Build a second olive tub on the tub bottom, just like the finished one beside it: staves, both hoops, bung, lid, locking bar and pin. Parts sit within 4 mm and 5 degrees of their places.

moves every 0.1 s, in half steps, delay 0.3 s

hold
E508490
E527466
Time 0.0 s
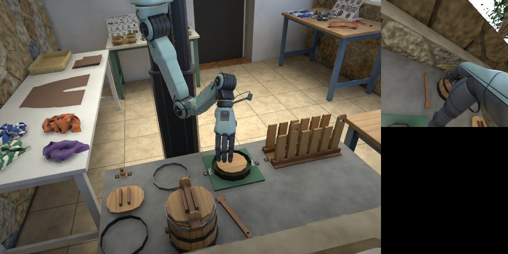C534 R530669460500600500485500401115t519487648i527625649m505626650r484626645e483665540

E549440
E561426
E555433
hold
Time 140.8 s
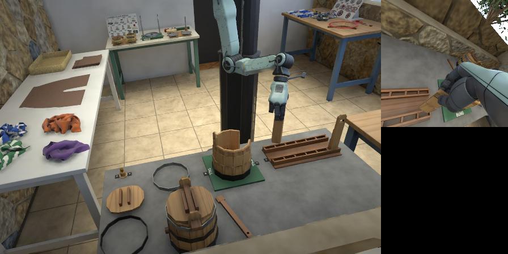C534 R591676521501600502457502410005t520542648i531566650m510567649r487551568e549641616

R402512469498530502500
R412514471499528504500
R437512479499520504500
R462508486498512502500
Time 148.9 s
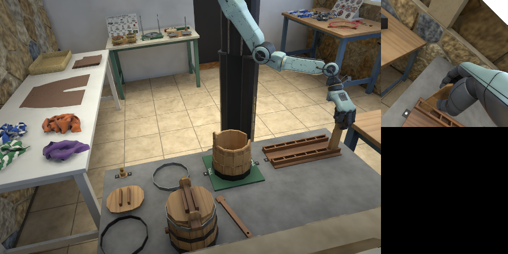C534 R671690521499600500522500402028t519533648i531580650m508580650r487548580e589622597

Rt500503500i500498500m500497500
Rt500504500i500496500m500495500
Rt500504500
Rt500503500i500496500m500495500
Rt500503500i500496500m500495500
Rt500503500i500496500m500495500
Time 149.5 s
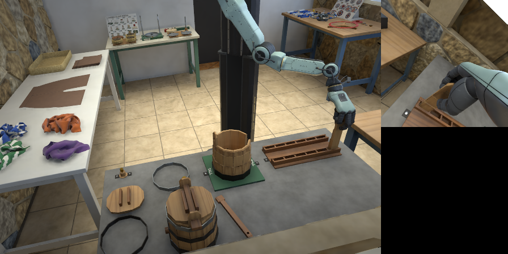C534 R671691521500600500522500402022t520536648i531577650m508576650r487548580e589622597

Rt500503500i500496500m500495500
Rt500503500i500496500m500495500
Rt500503500i500496500m500495500
Rt500499500i500496500m500500499
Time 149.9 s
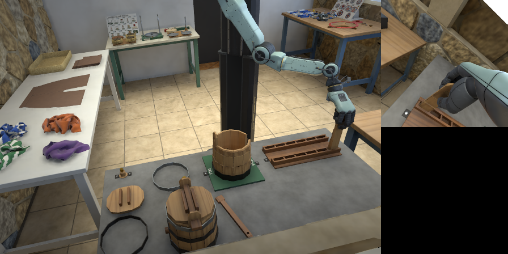C534 R671691521500600500522500402013t520540648i531572650m508570650r487548580e589622597

Ri500496500m500501499
Ri500495500
Rt500508498i499498499m500496499r500500499
Rt502520494i498494497m499490497r500500497
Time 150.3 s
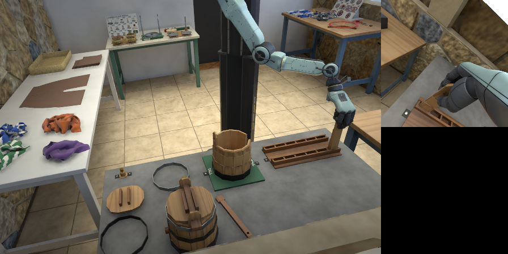C534 R671690521500600500522500402009t520539649i531568650m508568650r487548580e589622597

Rt503531489i497489495m499486494r500500496
Rt503531488i497486494m499486493
Ri497485494m498485493r500500497
Rr500500497
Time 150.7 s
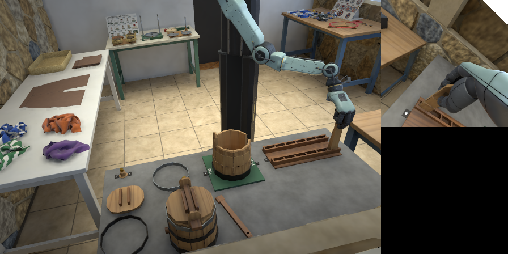C534 R671691521500600500522500402006t520542648i530567650m508566650r487549578e589622597

Rr500500497
Rm500485492r500501497
Rr500501497
R500496500
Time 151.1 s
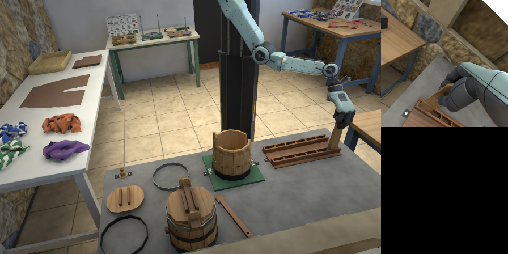C534 R671691521500600500522500402005t519542648i530567650m506566650r487549574e589622597

R500486500r500501497
R500468500
R498454502
R488448499500504500500r500501498
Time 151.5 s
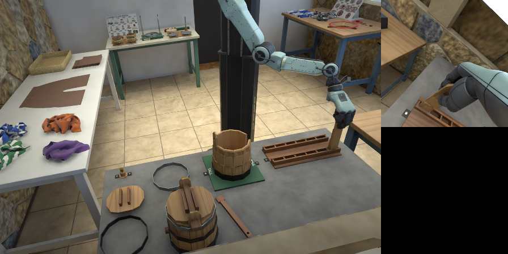C534 R671690521500600500522500402005t519542648i530567650m507566650r487550571e589622597

R472452496500510500500
R451464490502518500500
R430480485502528500500
R410494483502536500500
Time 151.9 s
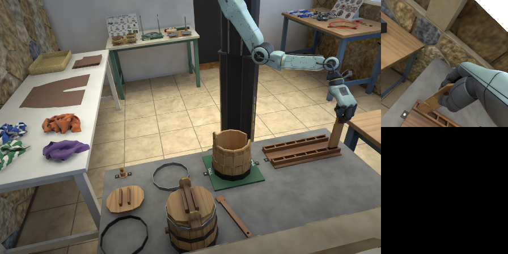C534 R668679521500600499518499402005t519542648i530567650m507566650r487551567e587624599

R396500480502540502500
R392506479502542502500
R390510479502544502500
R390510481502546502500
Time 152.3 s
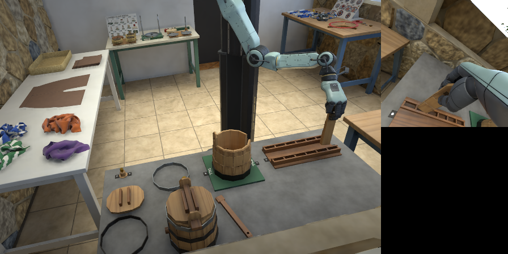C534 R652676518501600501497501400005t519542648i530567650m507566650r487551567e579629600

R392508481501546504500
R391508483501546504500
R389506483500548502500
R389504485500550502500
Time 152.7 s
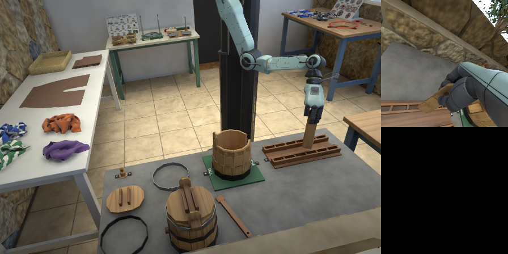C534 R628678513501600502464502407005t519542648i530567650m507566650r487551567e571632600

R391502485499554504500
R393500486499556504500
R396498488500556502500
R398496491500554502500
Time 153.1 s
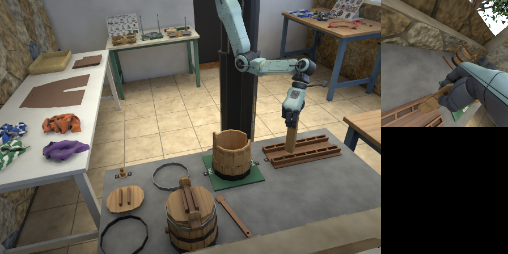C534 R603679510501600501432501427005t519542648i530567650m507566650r487551567e565633599

R400496491500550502500
R406496490500540502500
R419496489500528502500
R439498491500516502500
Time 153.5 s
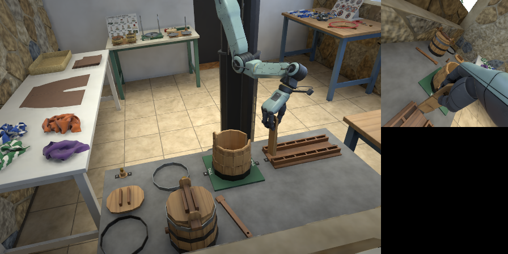C534 R580679508501600500408501460005t519542648i530567650m507566650r487551567e560633595

R464500495
R482500496
R492498498
R496498499
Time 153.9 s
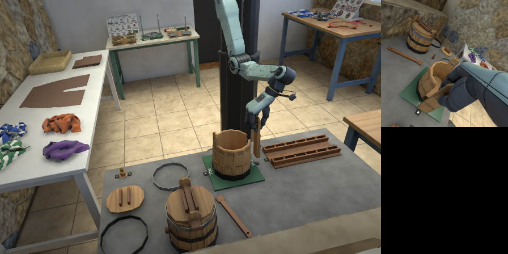C534 R565678506501600500403501477005t519542648i530567650m507566650r487551567e556633594

hold
Rt502529488m499484491
hold
hold
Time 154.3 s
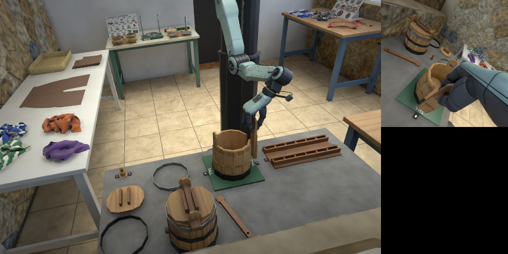C534 R563678505500600500403500477005t519542648i530567650m507566650r487551567e556633594

hold
R496500499
R490502498500498500500
R482502496
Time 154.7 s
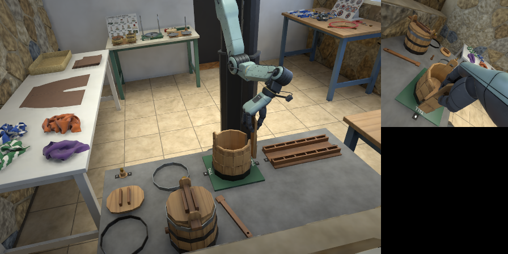C534 R563678505500600500403500477005t519542648i530567650m506566649r487551567e556633594

R477504495502496502500
R477508495
R480512496500498500500
R486514497
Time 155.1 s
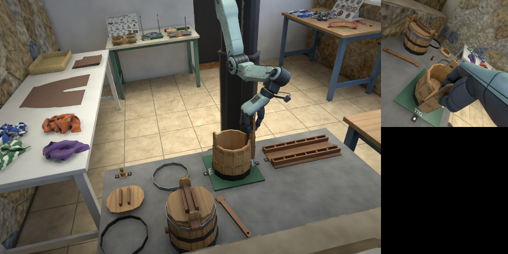C534 R559679504500600501403500475005t519542648i530567650m506566649r487551567e555634594

R492518498
R496524499500500502500
R500528500
R502526502
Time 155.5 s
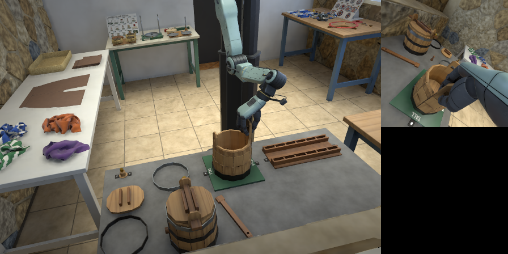C534 R556682504500600501403500475005t519542648i530567650m506566649r487551567e553634595

R500524502
R500518500
R500510500
R500504500
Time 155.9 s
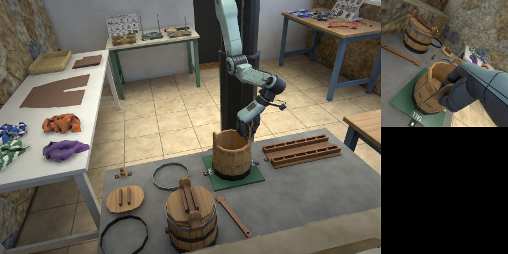C534 R556689504499600501403499475005t519542648i530567650m506566649r487551567e553634595

hold
hold
Rt500515495i499493497m501492496
Rt499500500i500499500m500499500
Rt500499500i500501500m499500500
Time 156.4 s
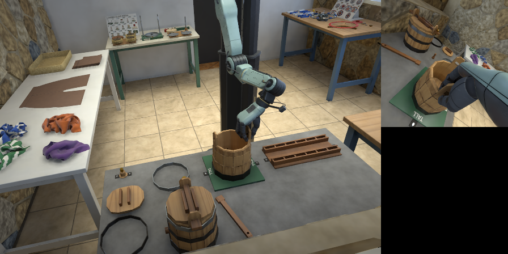C534 R556690504499600500403499474005t519542648i530567650m507566650r487551567e553634595

Rm499501500
Rt500500499i500501500
Ri500501500m500501500
Rt500496500i500506500m500505500r500500501
Rt501493500i500508499m501510499r500498506
Rt501495501i501507500m502508500
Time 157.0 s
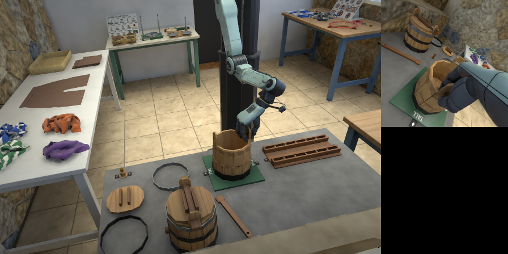C534 R556690504499600501403499474009t519540648i530569650m506568650r487551567e553634595

Rt501499500i501503500r500499506
Rt500501500r500499507
hold
Rr500499504
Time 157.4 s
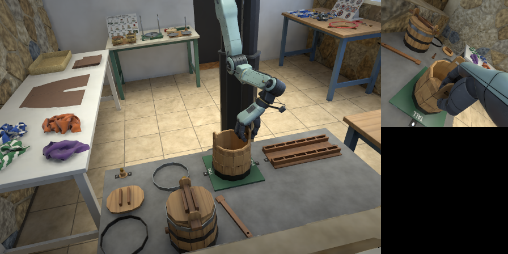C534 R556690504499600501403499474023t519534649i530576650m507577649r487549573e553634595

hold
Rr500500501
R500494500
R500484500
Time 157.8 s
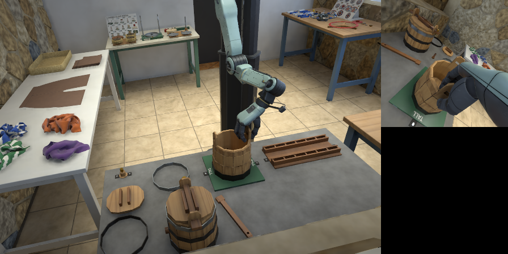C534 R556690504499600501403499474022t519535648i531576650m508577650r487548579e553634595

R500466500
R500448500
R498438500
R498434498
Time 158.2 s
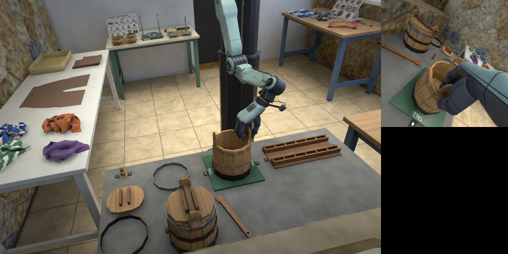C534 R556684504499600500403499474022t519535648i531576650m508577650r487548580e553634595

R492440488
R483454476500500498500
R467472460
R450488445499502496500
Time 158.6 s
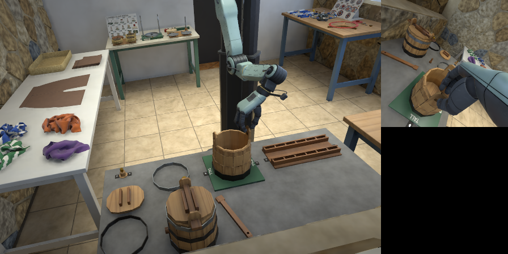C534 R555671502499600500403499474022t519535648i531576650m508577650r487548580e554633593

R434502437497504495500
R419514438497504495500
R411522447497504495500
R404528459497508495500
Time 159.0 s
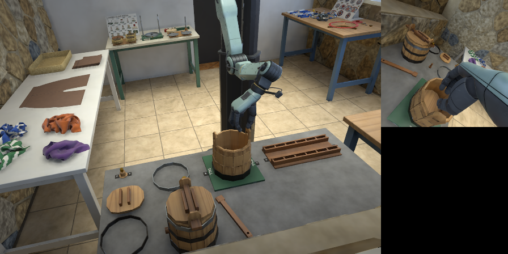C534 R545669491502600500403502476022t519535648i531576650m508577650r487548580e551630584

R403536474497510495500
R401542483496512497500
R403546494496516499500
R405552505496518501500
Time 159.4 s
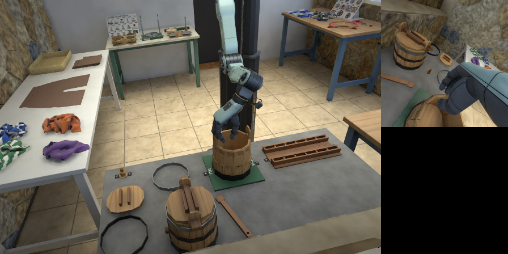C534 R525675481506600499402506481022t519535648i531576650m508577650r487548580e543627577

R409558514497520504500
R416564521497522504500
R424568523497524504500
R436570521499526504500
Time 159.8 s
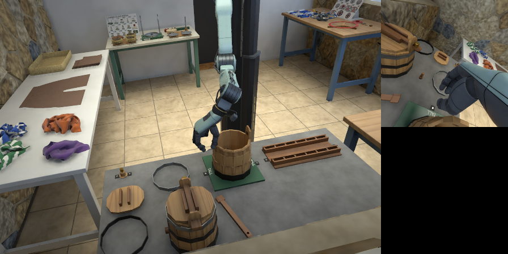C534 R503686482506600496400506494022t519535648i531576650m508577650r487548580e535626576

R454562517499522504500
R471546512499514504500
R486528507500508502500
R495510505
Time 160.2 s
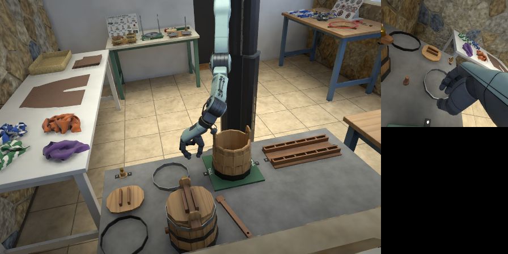C534 R489701486504600495401505512022t519535648i531576650m508577650r487548580e530623572

hold
hold
hold
Rt500499501i500503501
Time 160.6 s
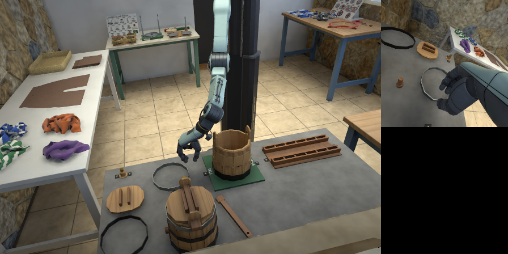C534 R487704487503600495401504516022t519535648i531576650m508577650r487548580e529622571

Rt500489503i500514504m500508502r500499506
Rt500472503i499529503m500524503r499503531
R500500500t500460499i497540498m498533502r498526557
Rt501466497i496530497m497533500r496566556
Rt500478496i497517497r498567532
